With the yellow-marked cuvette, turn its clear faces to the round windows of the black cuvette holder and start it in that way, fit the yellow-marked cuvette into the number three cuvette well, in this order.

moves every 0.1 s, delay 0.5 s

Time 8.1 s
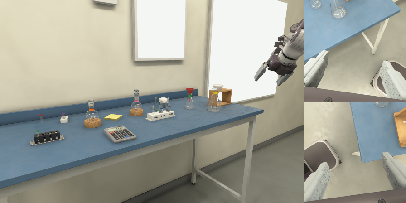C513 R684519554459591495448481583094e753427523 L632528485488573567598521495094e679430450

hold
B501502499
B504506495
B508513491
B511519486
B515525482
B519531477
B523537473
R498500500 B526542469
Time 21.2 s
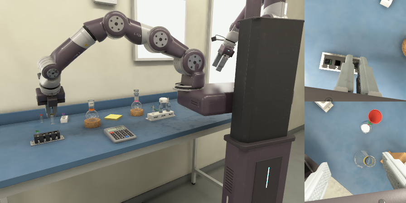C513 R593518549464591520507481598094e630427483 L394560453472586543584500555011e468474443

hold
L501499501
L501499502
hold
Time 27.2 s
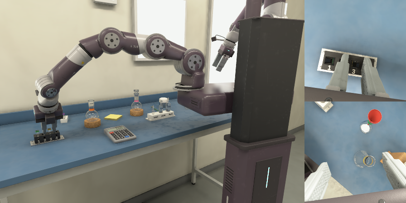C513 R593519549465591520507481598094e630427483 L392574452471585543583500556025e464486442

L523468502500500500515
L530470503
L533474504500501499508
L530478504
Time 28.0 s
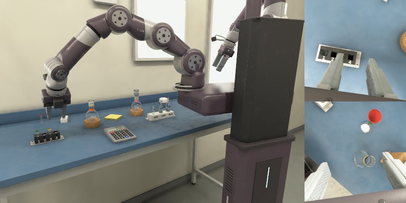C513 R593519549465591520507481598094e630427483 L402558453470585543583501556050e471469443

hold
hold
hold
hold
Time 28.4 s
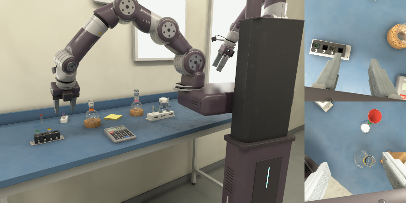C513 R593519549465591520507481598094e631427483 L410553453471586542583500556050e477460444

hold
hold
hold
hold
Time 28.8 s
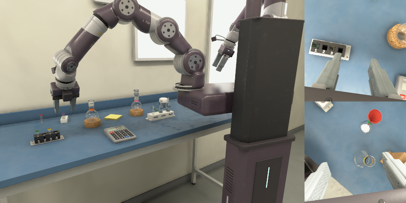C513 R593519549465591520507481598094e630427483 L410553453471586543583500556050e477460444

hold
hold
hold
hold
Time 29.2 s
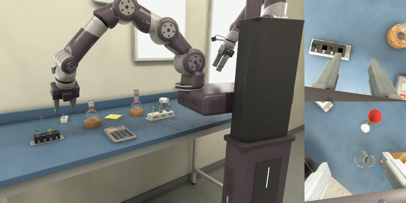C513 R593519549465591520507481598094e630427483 L410553453471586543583500556050e477460444

done
